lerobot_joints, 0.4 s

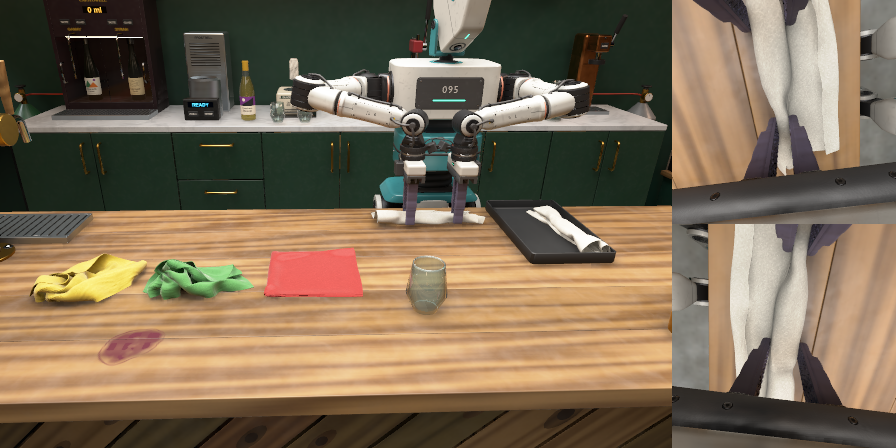R joints 98 40 -104 111 92 -80 -20, 420 -155 938, 0 0 -100, 100 -1 0, 39. L joints 95 8 -100 91 94 -81 -9, 420 -22 935, 0 0 -100, -100 1 0, 16. Torso joints 396. Base. Camera 1650 -411 1463, -91 4 -40, 4 100 1
{"right_j1.pos": 97.6, "right_j2.pos": 40.0, "right_j3.pos": -103.7, "right_j4.pos": 110.6, "right_j5.pos": 92.4, "right_j6.pos": -79.6, "right_j7.pos": -19.8, "right_grip.pos": 31, "left_j1.pos": 94.5, "left_j2.pos": 8.4, "left_j3.pos": -100.1, "left_j4.pos": 90.8, "left_j5.pos": 94.5, "left_j6.pos": -80.8, "left_j7.pos": -8.7, "left_grip.pos": 12, "t1.pos": 396.4, "forward.pos": 0.0, "left.pos": 0.0, "turn_left.pos": 0.0}

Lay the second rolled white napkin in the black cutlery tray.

{"right_j1.pos": 98.1, "right_j2.pos": 40.1, "right_j3.pos": -103.3, "right_j4.pos": 110.8, "right_j5.pos": 92.9, "right_j6.pos": -80.2, "right_j7.pos": -19.7, "right_grip.pos": 29, "left_j1.pos": 95.1, "left_j2.pos": 8.5, "left_j3.pos": -99.4, "left_j4.pos": 90.8, "left_j5.pos": 95.1, "left_j6.pos": -81.5, "left_j7.pos": -8.7, "left_grip.pos": 10, "t1.pos": 396.3, "forward.pos": 0.0, "left.pos": 0.0, "turn_left.pos": 0.0}
